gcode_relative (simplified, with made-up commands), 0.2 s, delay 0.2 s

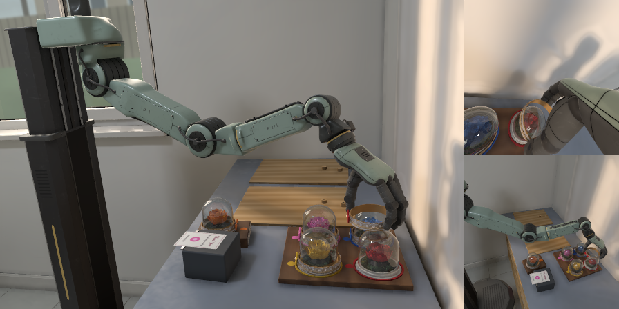R 853 -281 147, -1 1 -100, 81 -58 -1, 95, tips 20 -1 149, 27 114 150, 6 114 150, -16 109 145. Base. Camera 750 -1186 550, -22 94 -27, 97 21 -8

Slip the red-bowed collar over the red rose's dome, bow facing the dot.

G91 G1 X1.5 Y-0.7 Z-9.6 A0.0 B0.0 C0.0 S93.5
